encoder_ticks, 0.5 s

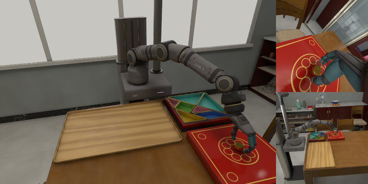R joints -23 64 2 43 -22 39 32, 672 250 863, 0 0 -100, 100 8 0, 47, tips 13 9 105, 20 69 105, 5 69 106. Torso joints 504. Base. Camera 1038 -177 1324, -87 15 -48, 19 98 -4
1784,2775,2075,2539,1802,2495,2407,47,13,9,105,20,69,105,5,69,106,504,0,0,2048

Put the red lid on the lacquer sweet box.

1781,2797,2068,2544,1799,2470,2418,28,13,18,105,20,59,105,5,58,106,504,0,0,2048
